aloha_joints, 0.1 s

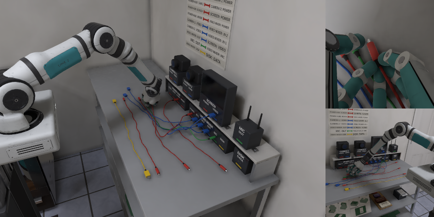R joints -23 67 76 74 34 63, 669 402 22, 15 64 -75, -17 -73 -66, 28, tips 0 -44 147, 10 -4 147, 7 9 148, -6 8 148, -10 -4 147. Torso joints 790. Base. Camera 245 -773 755, 34 78 -53, 92 -40 0
[-0.397, 1.168, 1.319, 1.298, 0.588, 1.093, 0.18, 0.000, -0.044, 0.147, 0.010, -0.004, 0.147, 0.007, 0.009, 0.148, -0.006, 0.008, 0.148, -0.010, -0.004, 0.147, 0.790, 0.000, 0.000, 0.000]

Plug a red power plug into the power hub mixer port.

[-0.399, 1.133, 1.366, 1.348, 0.567, 1.071, 0.15, 0.000, -0.044, 0.147, 0.004, -0.001, 0.144, 0.004, 0.006, 0.146, -0.005, 0.006, 0.146, -0.004, -0.002, 0.143, 0.790, 0.000, 0.000, 0.000]
